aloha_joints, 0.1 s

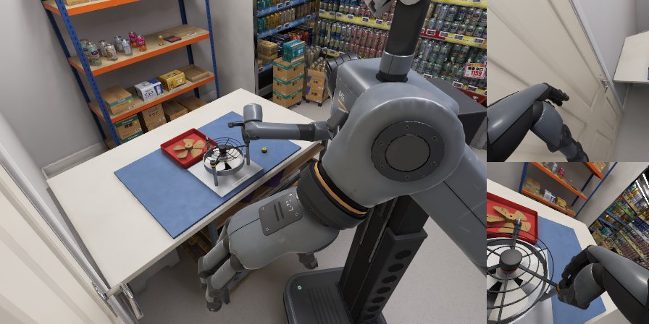R joints -19 16 2 120 -20 -99 85, 352 -459 166, 1 0 -100, -1 -100 0, 19, tips 16 26 124, 25 62 125, 6 61 125, -13 42 57. L joints -5 88 50 121 94 -98 28, 430 416 615, 0 0 -100, -100 0 0, 96, tips 17 13 122, 29 -106 123, 6 -107 125, -18 -107 121. Torso joints 863. Base. Camera 459 601 946, -6 -76 -65, -99 12 -5
[-0.088, 1.536, 0.877, 2.106, 1.638, -1.702, 0.496, 1.00, 0.017, 0.013, 0.122, 0.029, -0.106, 0.123, 0.006, -0.107, 0.125, -0.018, -0.107, 0.121, -0.326, 0.283, 0.037, 2.089, -0.353, -1.733, 1.485, 0.20, 0.016, 0.026, 0.124, 0.025, 0.062, 0.125, 0.006, 0.061, 0.125, -0.013, 0.042, 0.057, 0.863, 0.000, 0.000, 0.000]

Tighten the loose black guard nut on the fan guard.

[-0.088, 1.536, 0.876, 2.105, 1.638, -1.701, 0.495, 1.00, 0.017, 0.013, 0.122, 0.029, -0.106, 0.123, 0.006, -0.107, 0.125, -0.018, -0.107, 0.121, -0.324, 0.286, 0.036, 2.088, -0.350, -1.734, 1.480, 0.24, 0.017, 0.024, 0.124, 0.025, 0.064, 0.125, 0.006, 0.063, 0.125, -0.014, 0.042, 0.057, 0.863, 0.000, 0.000, 0.001]
